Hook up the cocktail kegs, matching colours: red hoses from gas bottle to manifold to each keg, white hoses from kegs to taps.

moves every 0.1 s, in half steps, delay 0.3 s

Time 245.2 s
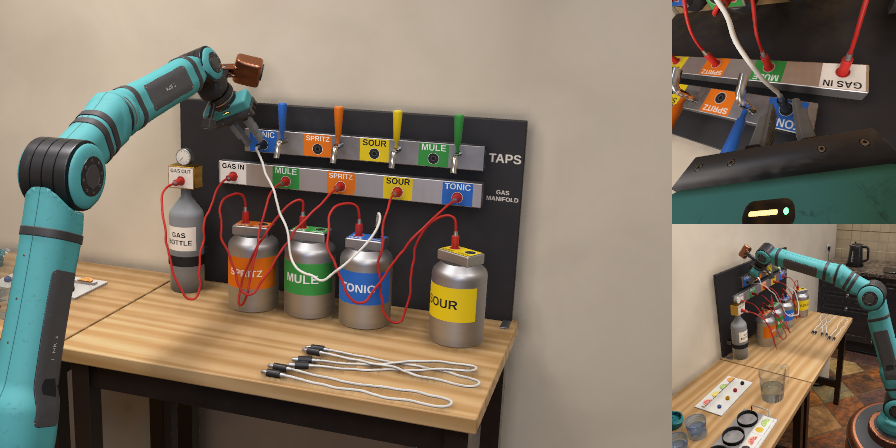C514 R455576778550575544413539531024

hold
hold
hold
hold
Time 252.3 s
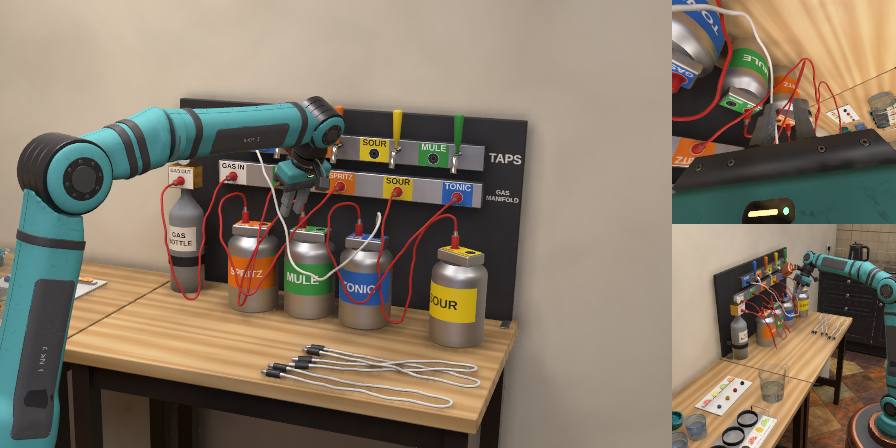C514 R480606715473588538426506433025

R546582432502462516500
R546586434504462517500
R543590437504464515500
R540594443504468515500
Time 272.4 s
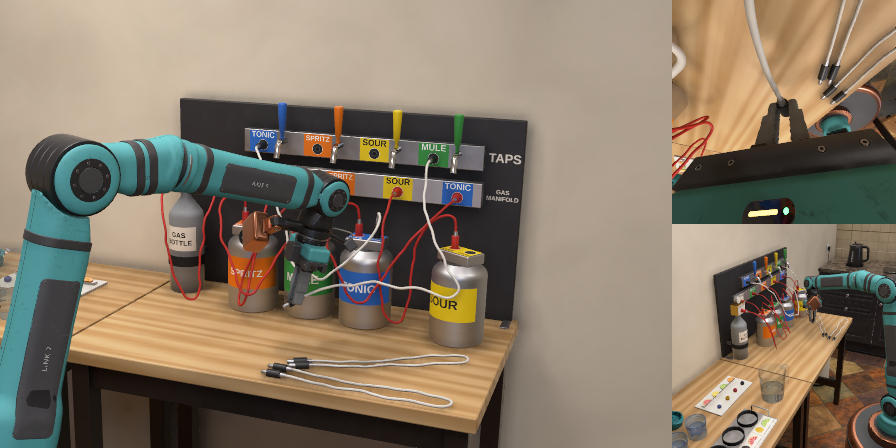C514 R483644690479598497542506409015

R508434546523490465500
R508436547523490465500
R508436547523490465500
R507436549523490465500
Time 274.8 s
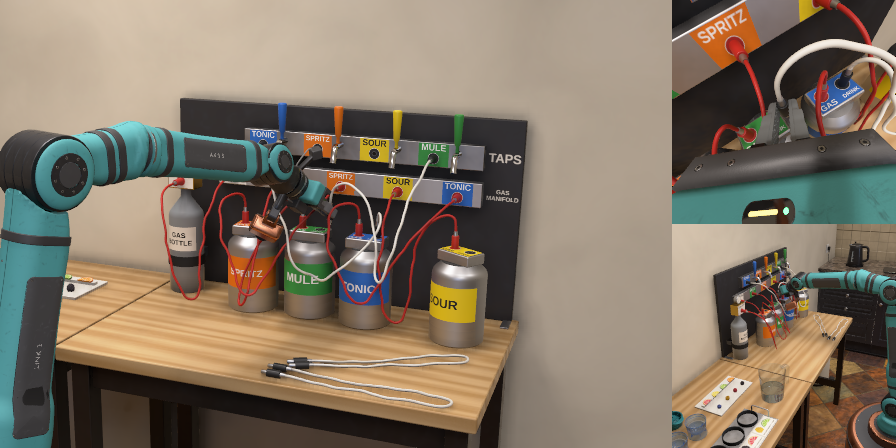C514 R500611745556557560573500432015

R480498513
hold
hold
hold
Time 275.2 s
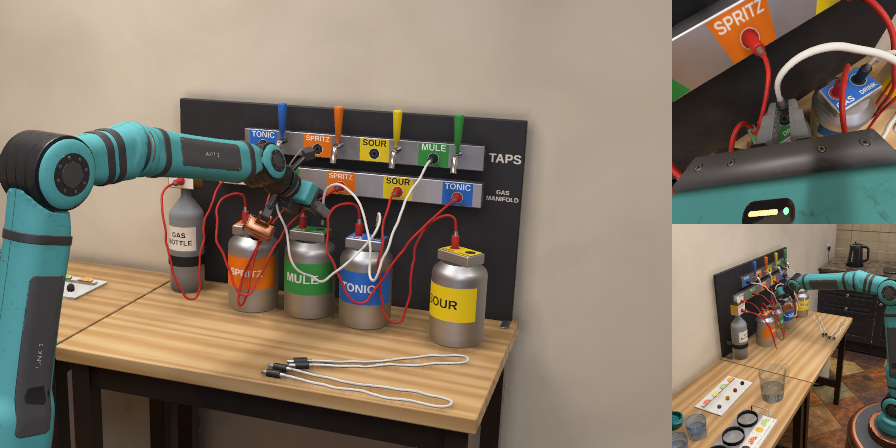C514 R496612749556557560573500432015

R498504498
R496512497502500498500
R496518497
R496516497
R498518498
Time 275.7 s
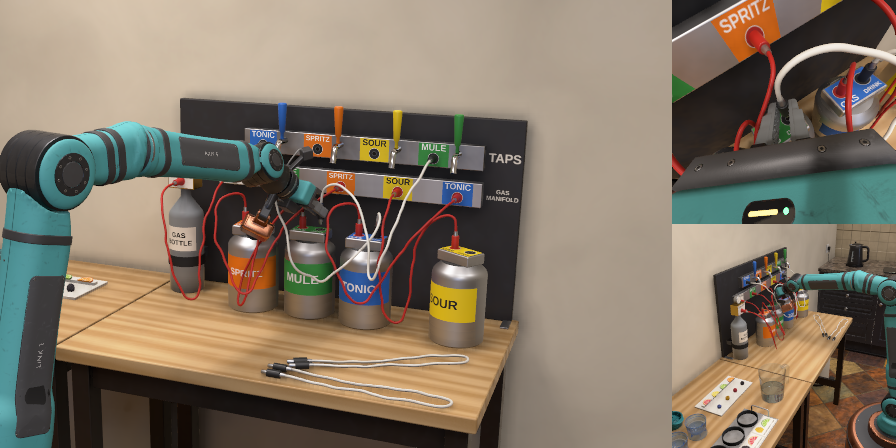C514 R495612750556557560573500432015

R500520500498500502500
R500530500493500505500
R502540502491500509500
R502538502491500509500
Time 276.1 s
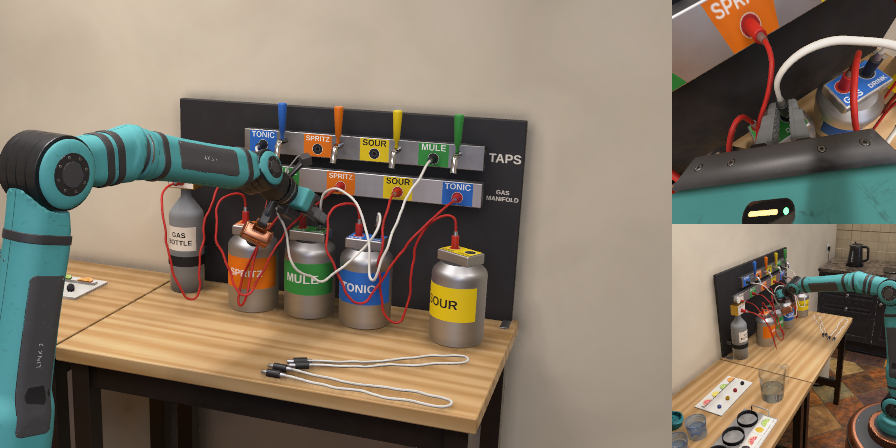C514 R495615750557556560573500432015

R502538502
R502532502495500503500
R502532502496500501500
R502532502493500505500
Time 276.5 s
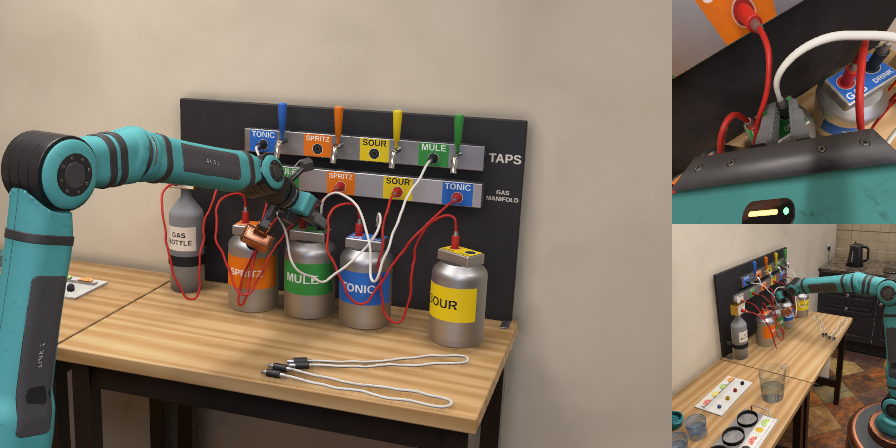C514 R495618750555558560573500432015

R502530502491500509500
R500520502493500505500
R498510500498500502500
R498500498500500500500
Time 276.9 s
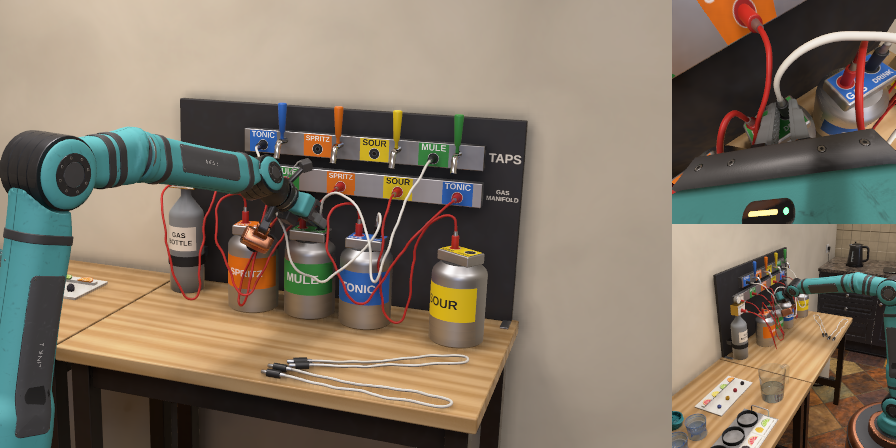C514 R495618750556557560573500432015

R498494498502500498500
R498492498
hold
hold
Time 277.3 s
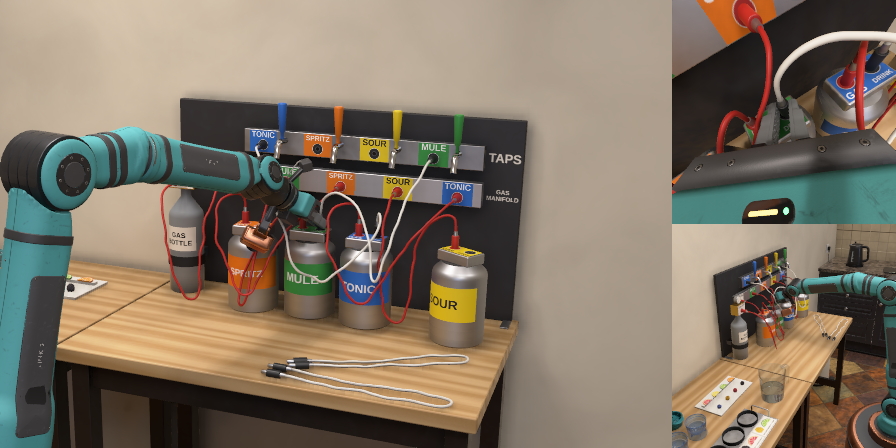C514 R495618750556557560573500432015

R496492497502500498510
hold
hold
R498496498500500500500
R491490491
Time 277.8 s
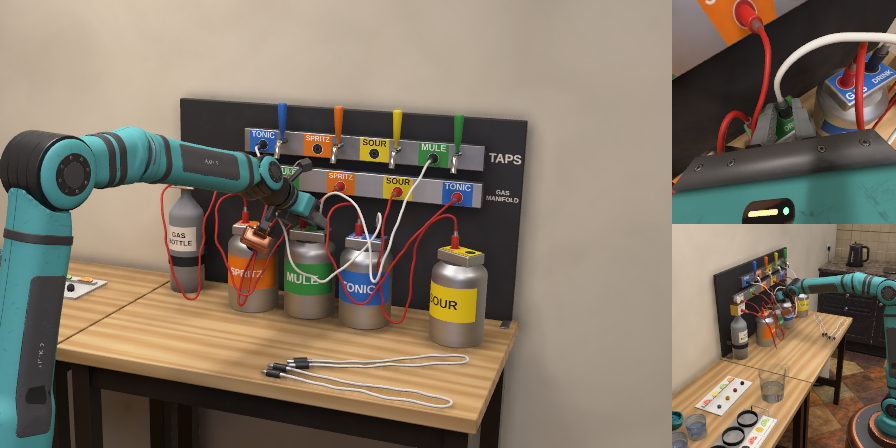C514 R495618750556556560573500432025

R479476477
R462460456
R450450439499502504500
R448456424496508512500
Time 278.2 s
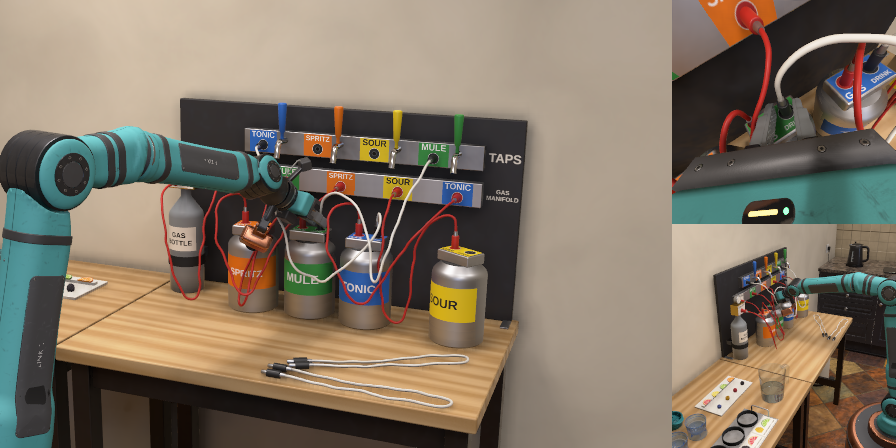C514 R495618750556556560573500432025

R455472415495514523500
R466492412492520531500
R476504414491520537500
R481512419491522539500
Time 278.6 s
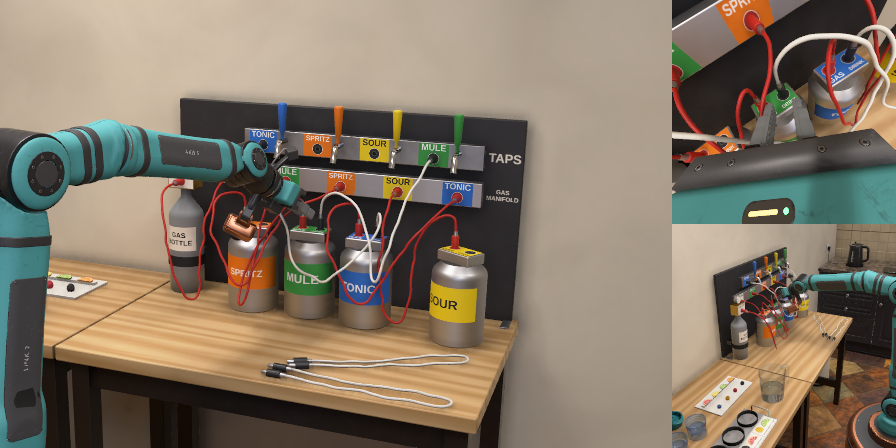C514 R486610738556559558571502430025

R484514423491520539500
R488518426491520537500
R490520428491520537500
R490520428491520539500
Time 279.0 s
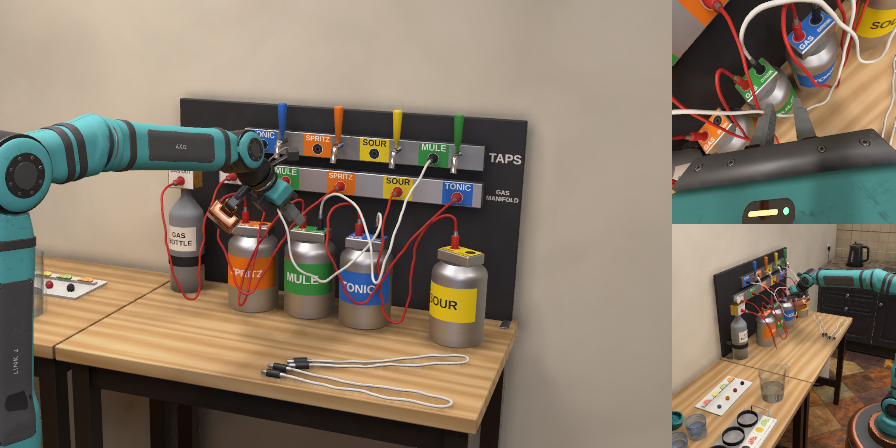C514 R482611723548573548560513421025

R492522430489520539500
R492522430489520539500
R491524432491520537500
R491524432491518539500
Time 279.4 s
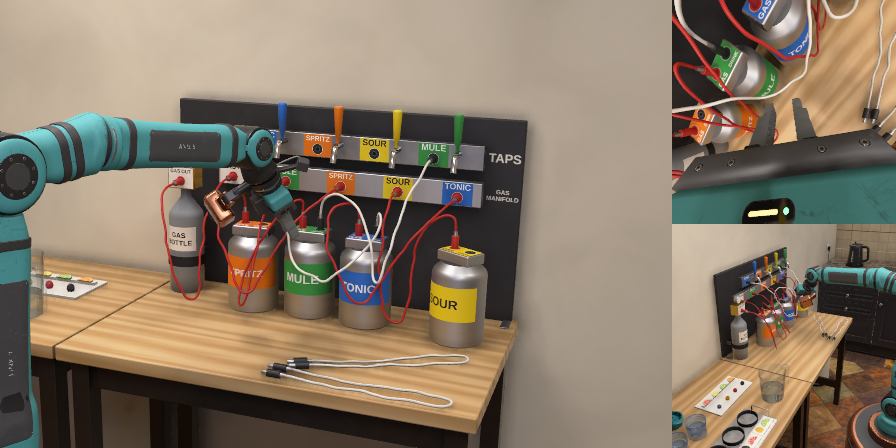C514 R480615710534586539545522413025

R491524432491518539500
R493524432491518539500
R493524434491518537500
R493524434491518537500
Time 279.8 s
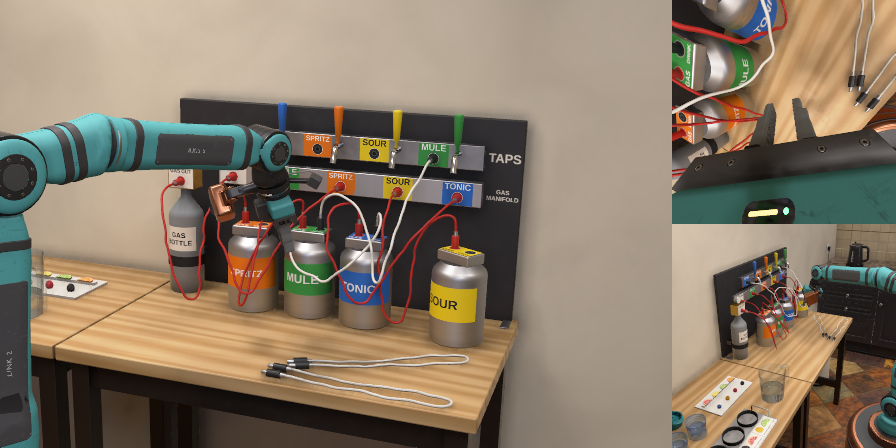C514 R479619698516594531529525408025

R493524436491518539500
R493526436491518539500
R495526437491518539500
R494528439491518539500
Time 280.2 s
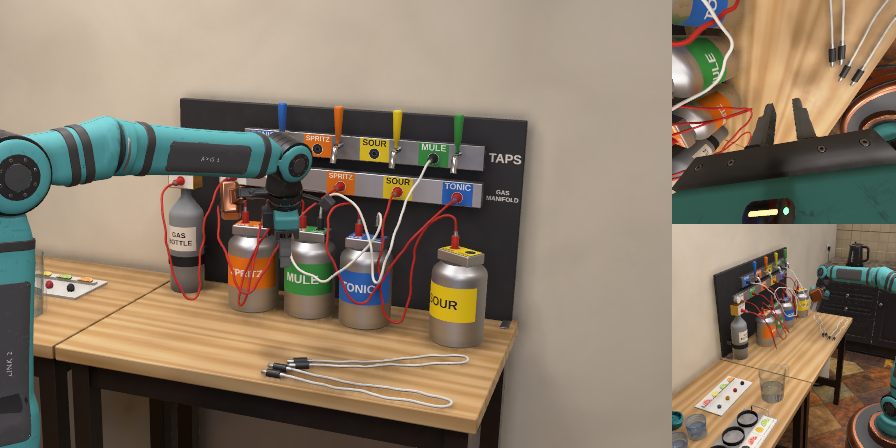C514 R478624687497597525512525404025

R494528439491518539500
R494528441493516539500
R494530441493516539500
R494534443491516539500
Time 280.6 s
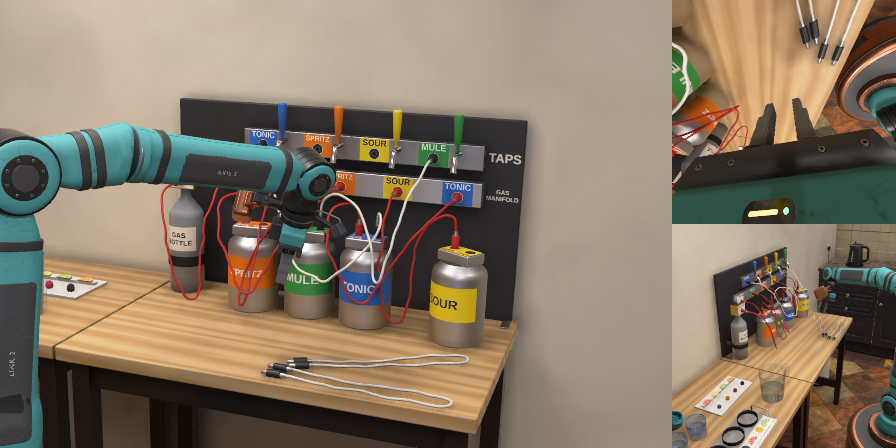C514 R477629676475594522495521402025

R494538443491518539500
R494542445491518537500
R496550445493516537500
R496562453493514535500
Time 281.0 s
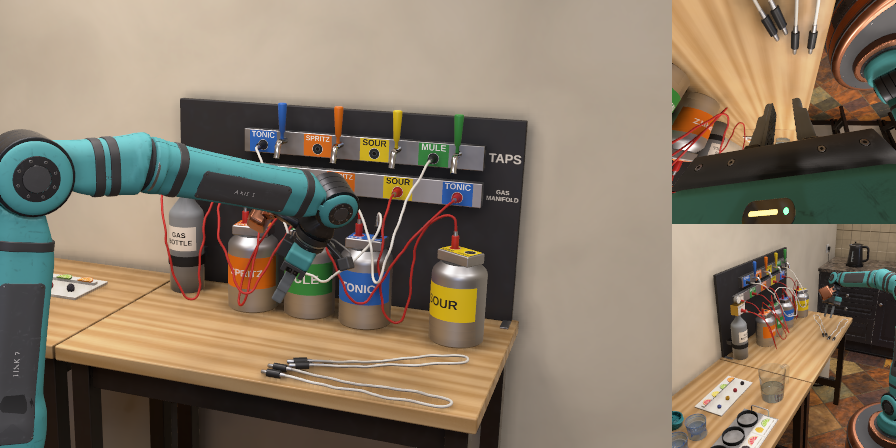C514 R476636665455587521480513403025

R497574461494512529500
R498576473495508520500
R498568488
R497548495
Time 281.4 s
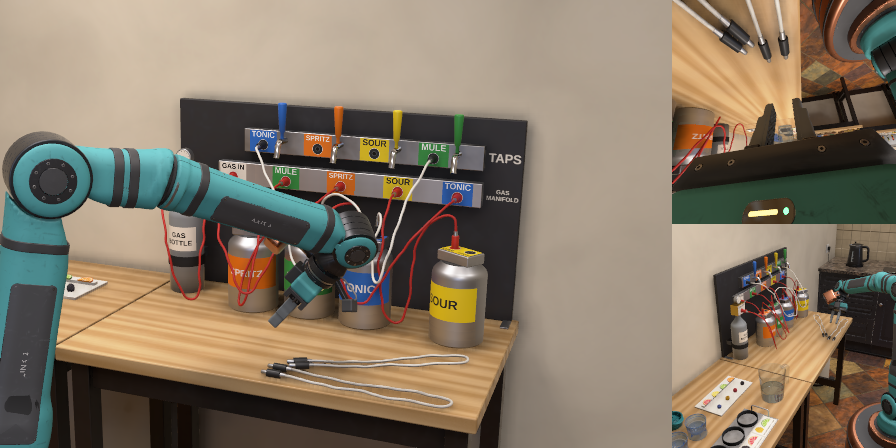C514 R476646656438575523468503405025

R498524498
R498506498
hold
hold
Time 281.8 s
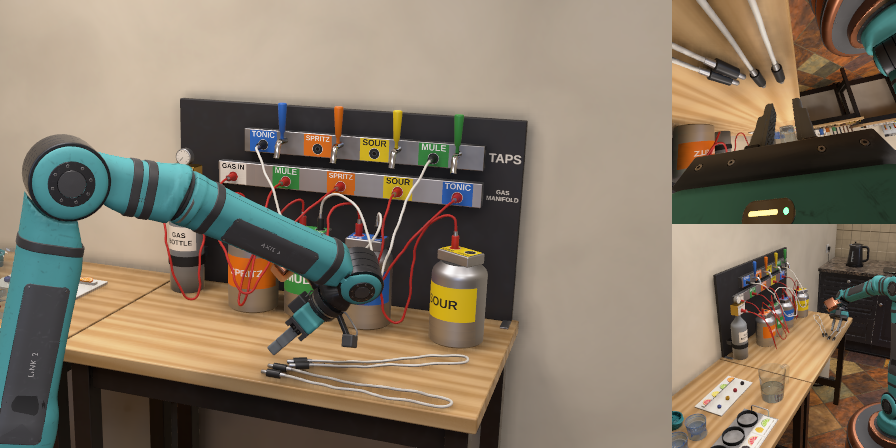C514 R475657654434571524466500406025

hold
R496516497500500498500
R497534495
R497548495
R499546496
R498540498
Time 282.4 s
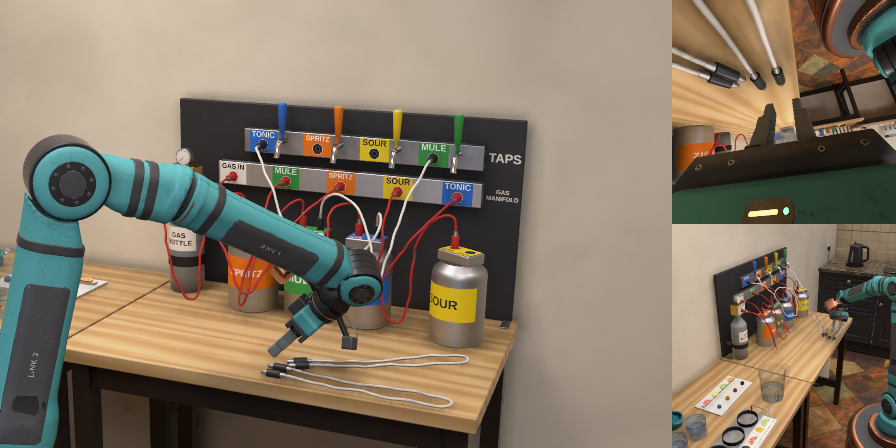C514 R475658654435572523466500406025

R498528498
R498518500
R498510500
hold
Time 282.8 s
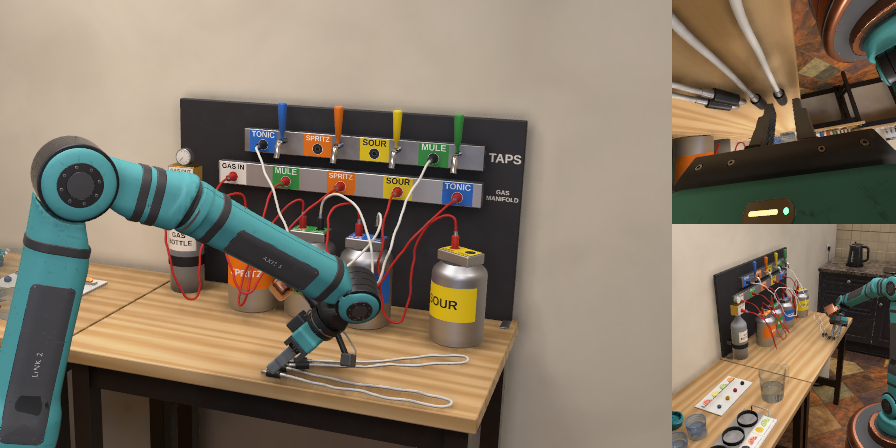C514 R475666654435572523466500406025

R498500498
hold
hold
R498496498500500500476
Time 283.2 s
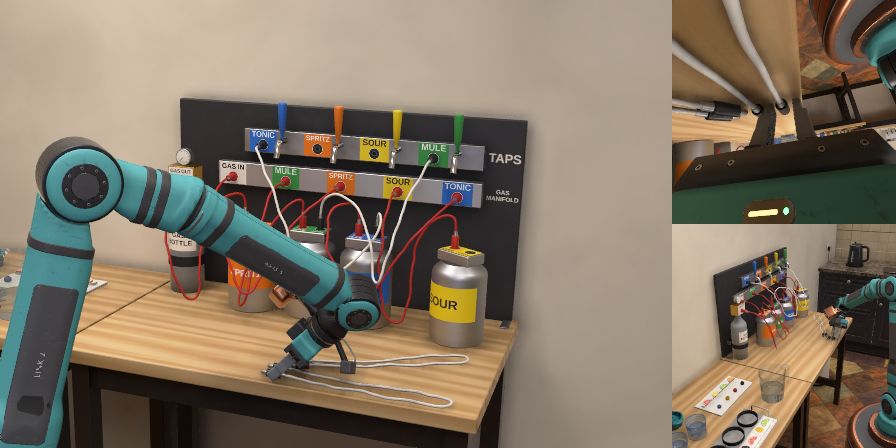C514 R475670654435572523466500406025

hold
hold
hold
hold
hold
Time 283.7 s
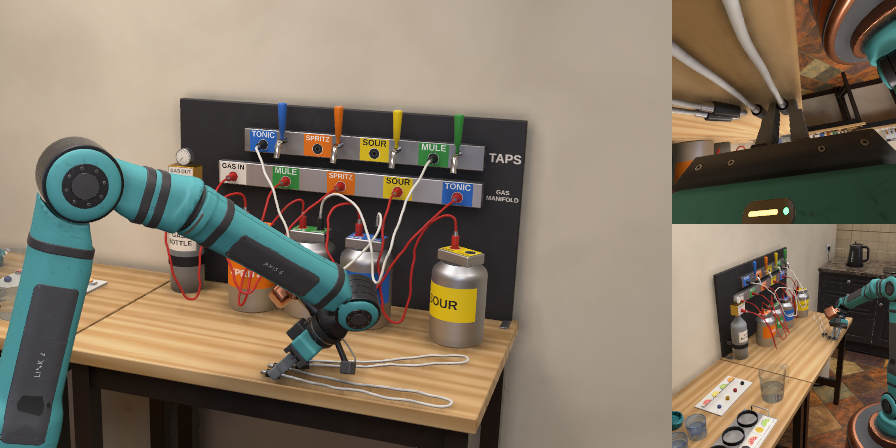C514 R475670654435572523466500406014

R498474500
R500446500500502500500
R503414505500506498500
R507398511501514496500
R512386518499522496500
R517380525499528496500
R520378529499532494500
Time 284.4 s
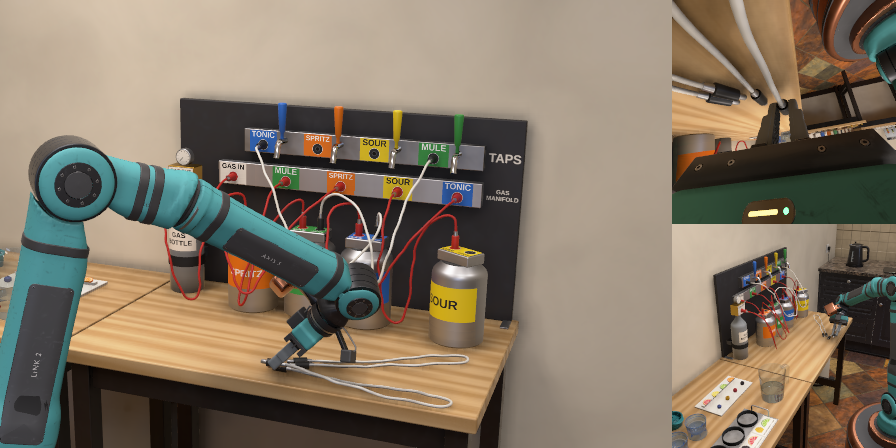C514 R475663654435572524465500406014

R522378531501534494500
R523378536501538494500
R525378538501538494500
R527380540501540494500
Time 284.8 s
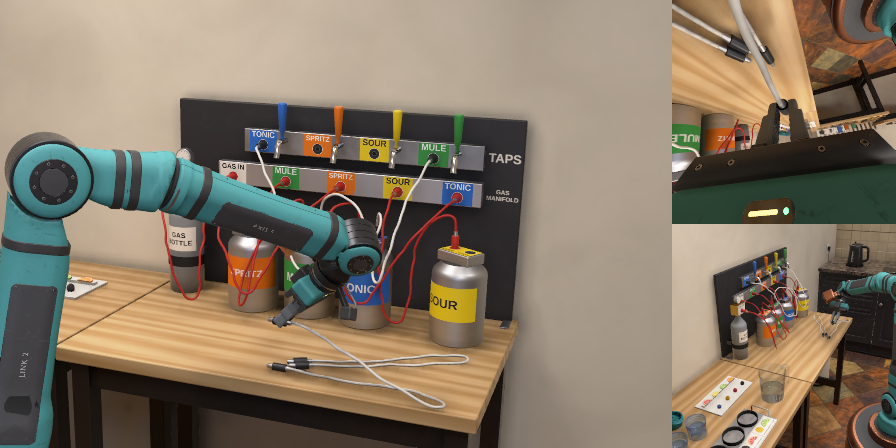C514 R479642658442575533451500413014

R526380542501540494500
R528382544501542494500
R530384549501544494500
R533390555503544494500
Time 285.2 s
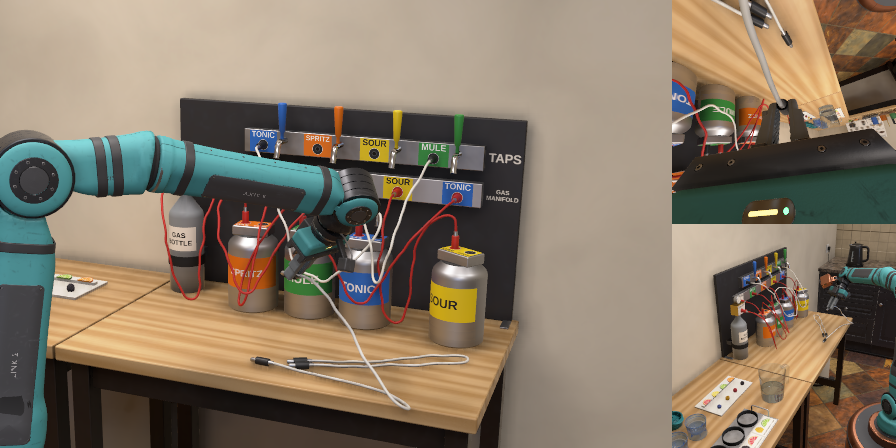C514 R483620665454577545432501427014

R534396559503544494500
R537408566503544496500
R538418574503544496500
R541434584505544497500
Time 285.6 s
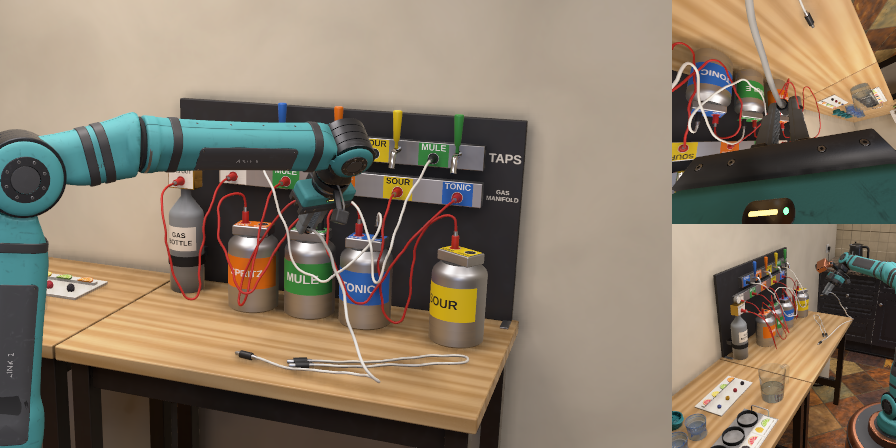C514 R488602673468578554416503445014

R541446595505544497500
R542460605504544499500
R545470613506544499500
R547480616506542499500
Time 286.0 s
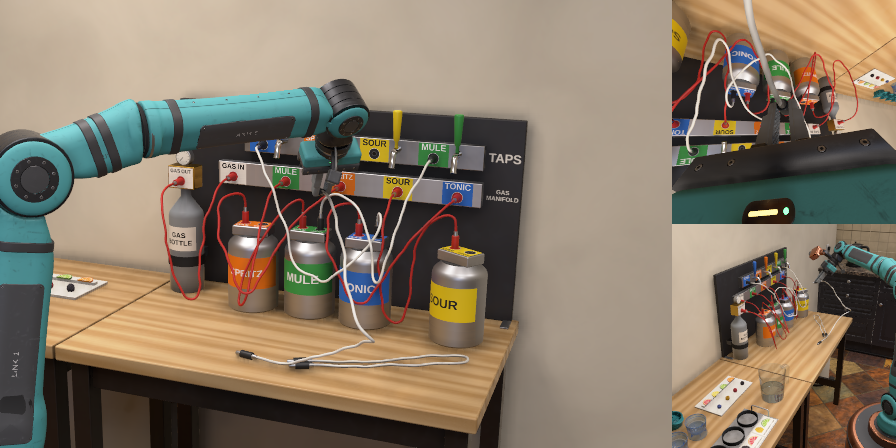C514 R496586685485578561405505470014

R546488617506540499500
R544494619506536499500
R544498619506534499500
R544500619506530499500
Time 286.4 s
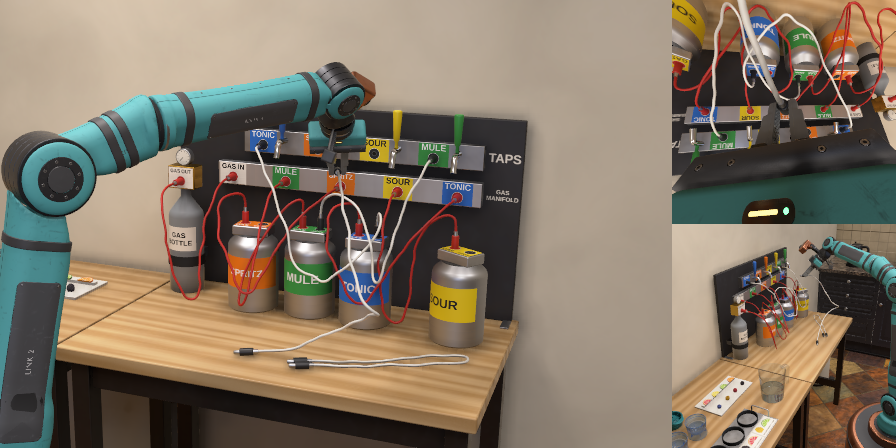C514 R505578707505576565400506500014

R542502617506528499500
R539504610506522499500
R533502599504514499500
R527498581
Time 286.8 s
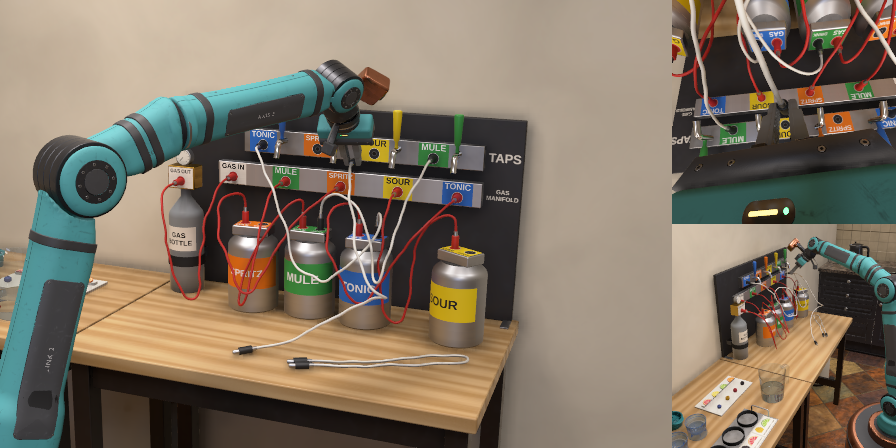C514 R513578729519574564403505522014

R520498561502502498500
R511498536
hold
hold
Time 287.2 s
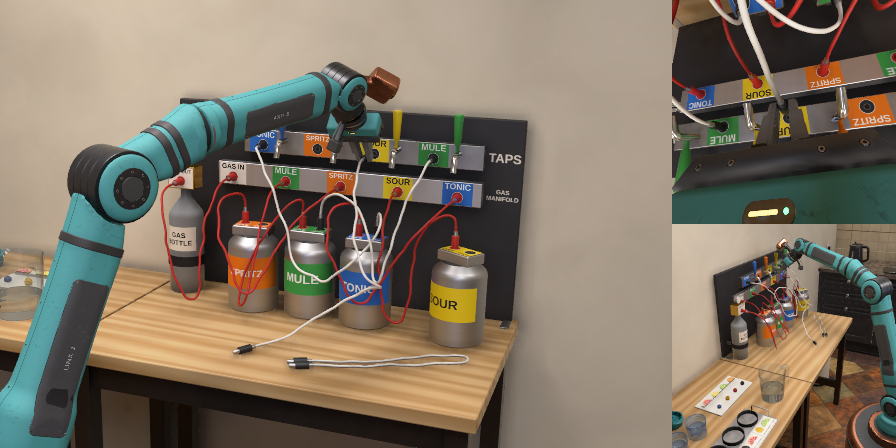C514 R520578747525573564405505532014

hold
hold
hold
hold
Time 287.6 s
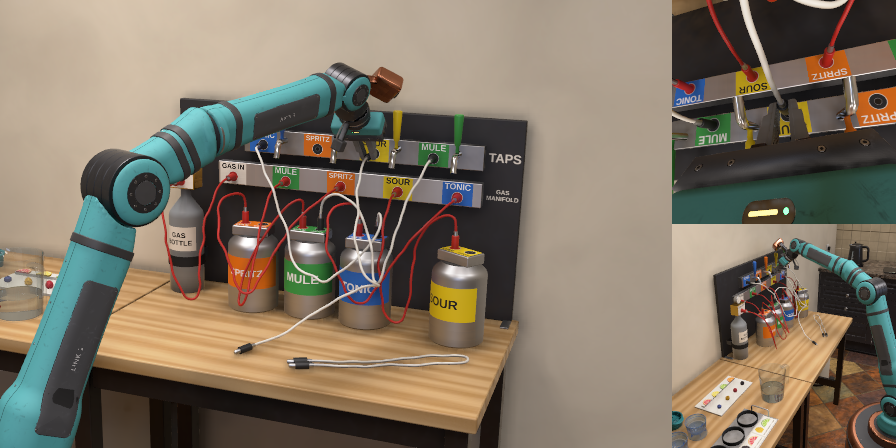C514 R522579752526572564406505532014

hold
hold
hold
R498494500502500500500
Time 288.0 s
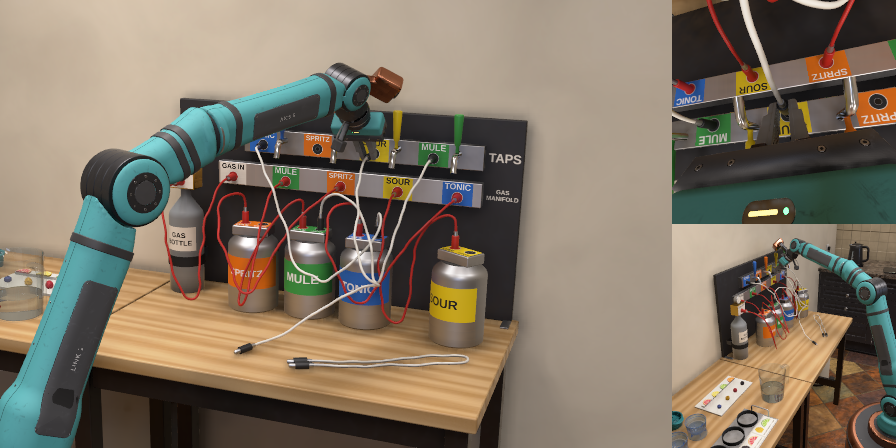C514 R522579752526572564406505532014

R499492504504498499500
R501494506
R501496508
R503496510
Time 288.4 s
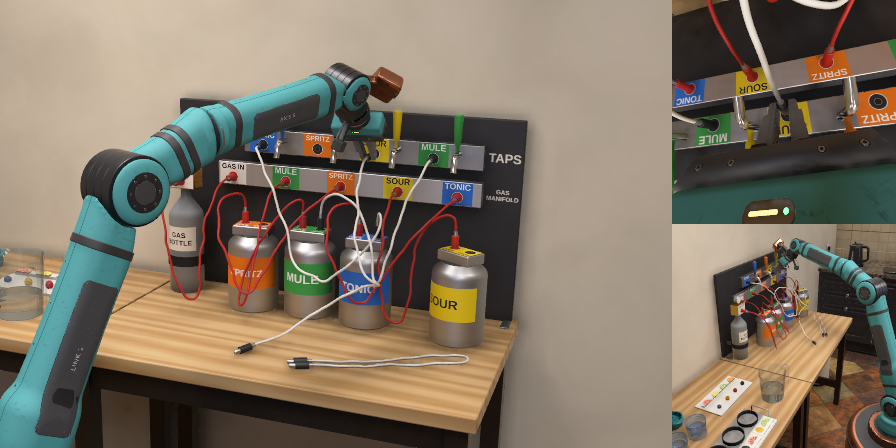C514 R522579752526572564406505532014

R502496512
R504498515
R504500517502500498500
R505500523506500499500
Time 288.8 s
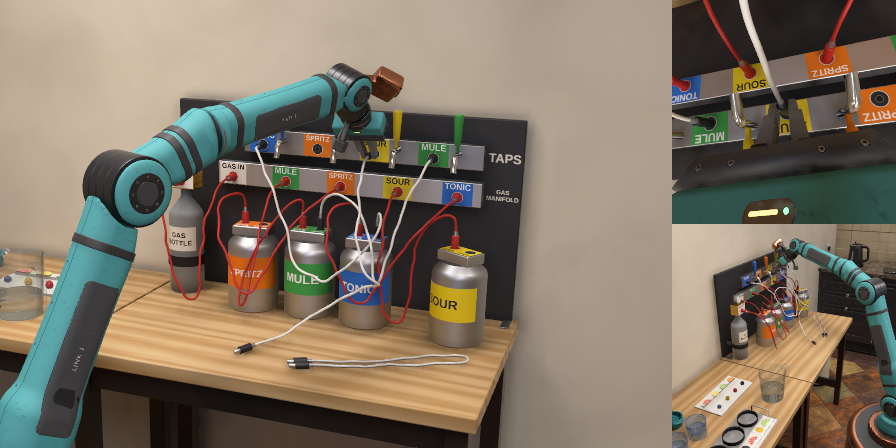C514 R523578754526571566405505532014

R504504529508500497500
R504504527508500497500
R505504525
R503504521502498500500
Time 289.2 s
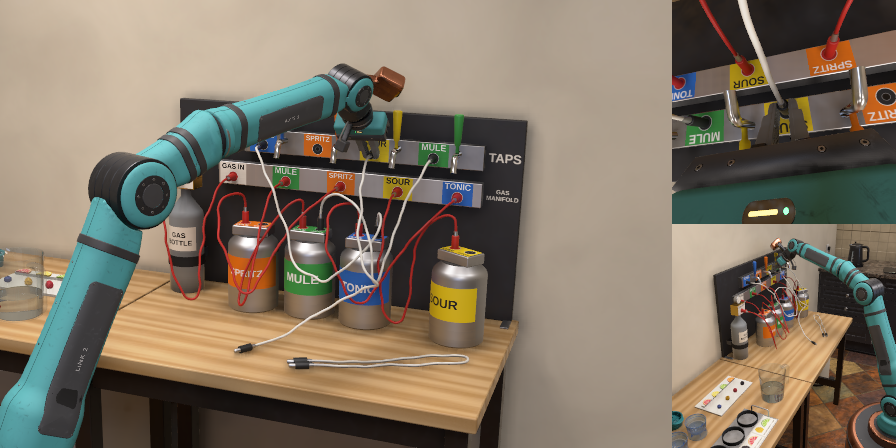C514 R524578757526570566405505532014

R503502519500498500500
R503504519
R503504519506500497500
R500502512506500497500
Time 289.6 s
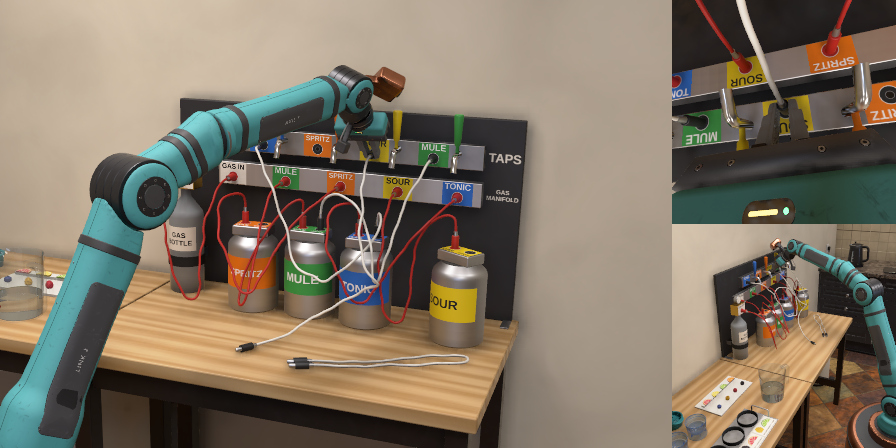C514 R524579758527569567405505532014

R499498504502500500500
R498496498
R497494495500498502500
R495494495
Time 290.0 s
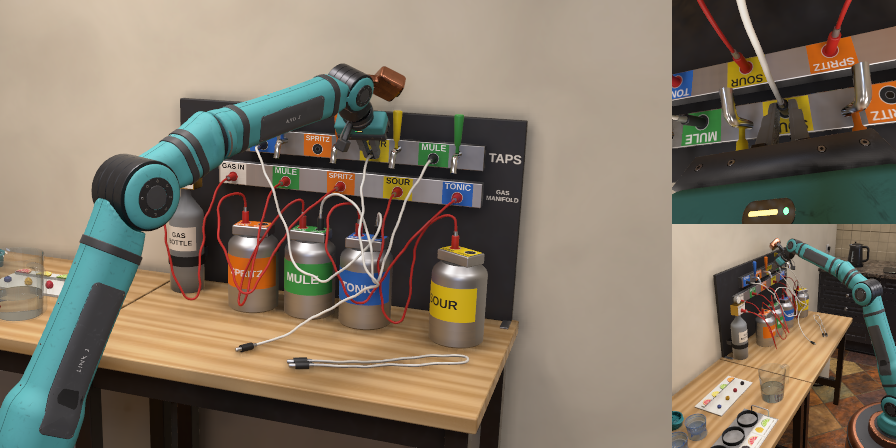C514 R524578758527570566406506532014

R495494495
hold
R495494495500500500500
hold
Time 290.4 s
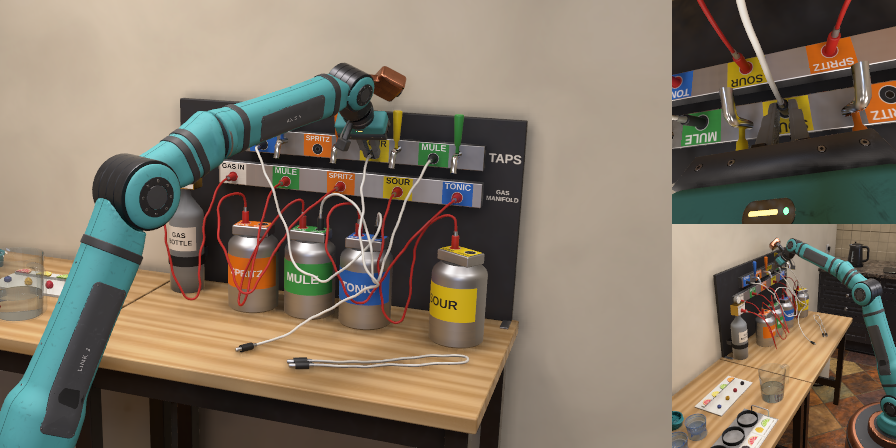C514 R524578758526571565405505532014

hold
R496496497
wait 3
R498496498500500500500
hold
hold
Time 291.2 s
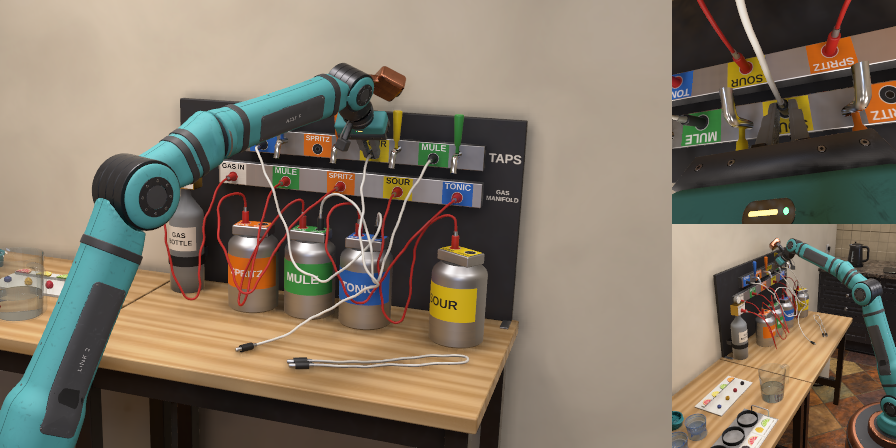C514 R524578758526571565405505532014

hold
R498496498500500500510
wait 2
R494486487
R486468470
R477450448
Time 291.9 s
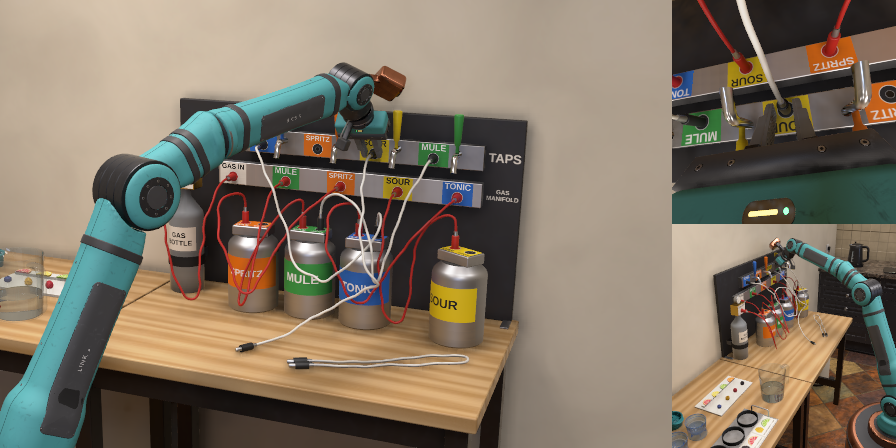C514 R524578758526571565405505532024

R467438431498500502500
R455458419493504505500
R442488411486508512500
R430526409479514517500
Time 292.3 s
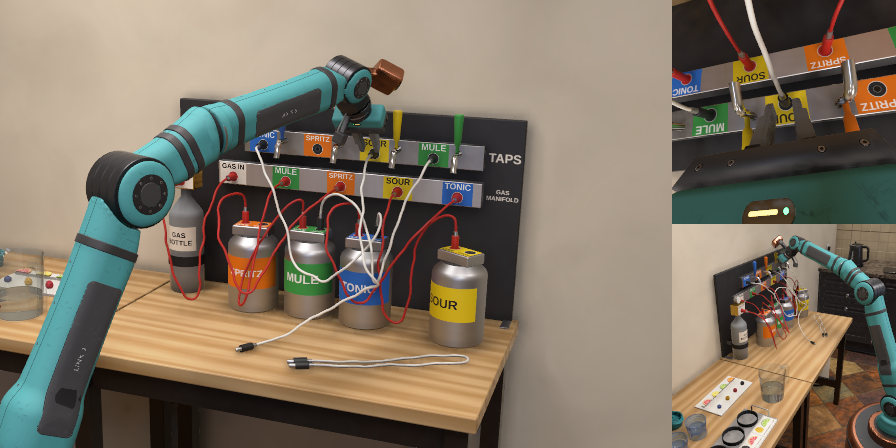C514 R522573752526571565405505532024

R426550411475516521500
R425566417475518521500
R426574421473518520500
R428578425473516520500
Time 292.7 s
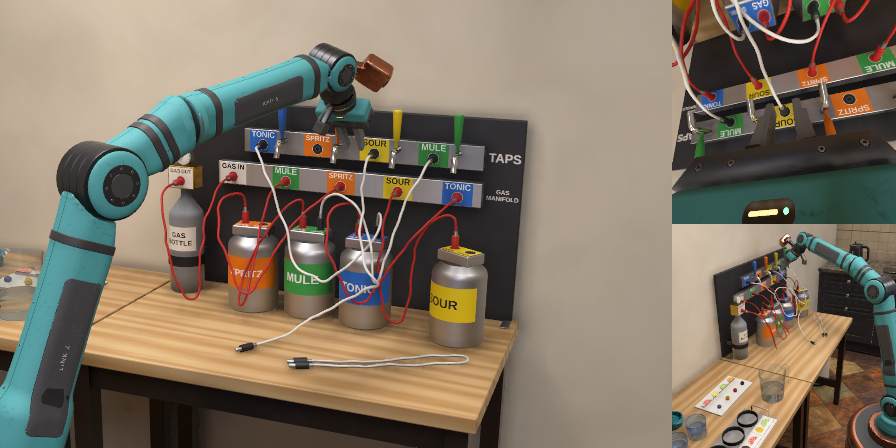C514 R512572737524578557407501537024

R429580430473516520500
R431582432475518521500
R431584432475518521500
R430586434473518518500
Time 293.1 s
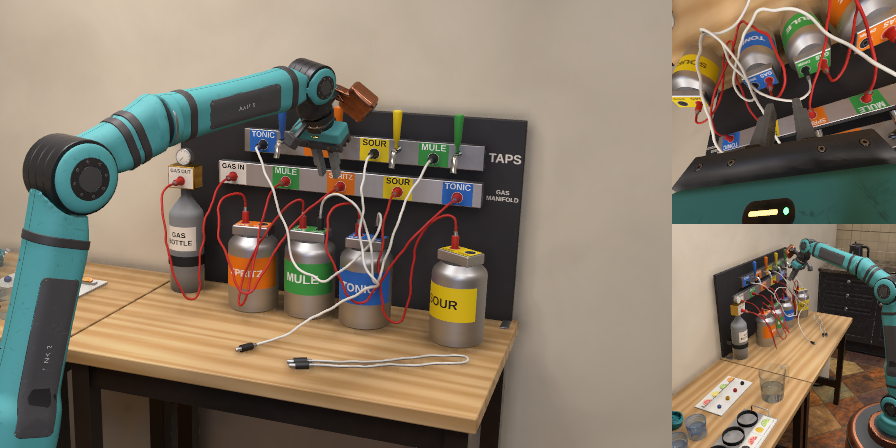C514 R498586723518589542412496547024

R432588436473516518500
R432590438473516516500
R434590438475516517500
R436590441475516517500
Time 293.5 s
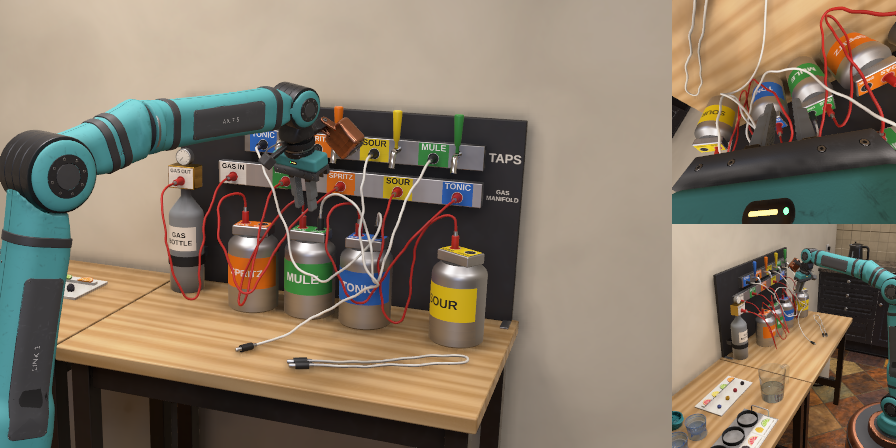C514 R486602712511596526419493558024

R437592443475516517500
R439594445477516517500
R441596447478516515500
R444598450478514513500
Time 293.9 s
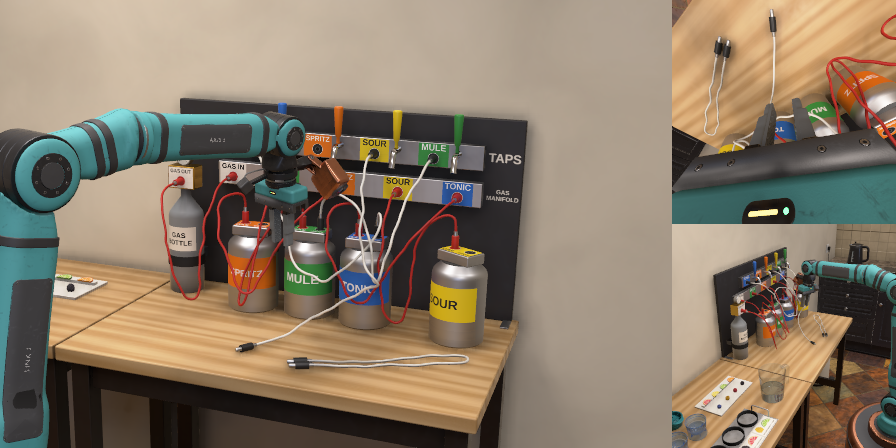C514 R475620701502599510426495567024

R450600455480512513500
R459598464484510510500
R469594474489508509500
R482582485
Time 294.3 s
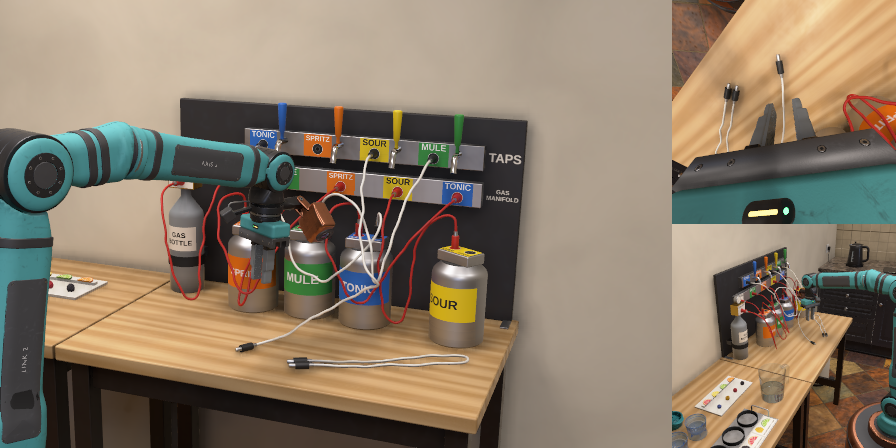C514 R464638692493600497433498574024

R493568493
R498546498
hold
R498504498
